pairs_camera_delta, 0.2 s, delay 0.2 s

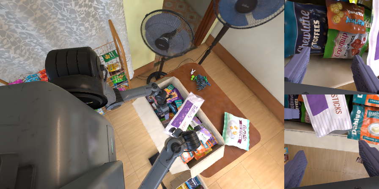R 212 253 747, 0 26 97, 71 68 -18, 94. L 170 151 971, 22 69 69, 42 57 -70, 76. Base. Camera 1118, 0 -36 -93

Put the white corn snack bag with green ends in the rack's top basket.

R: position x=+0 y=+0 z=+0 | L: position x=+15 y=+33 z=+31 rotation rx=-2.8 ry=+1.6 rz=+0.6 grip=-19 | base forward=+0 left=+0 turn_left=+0.0
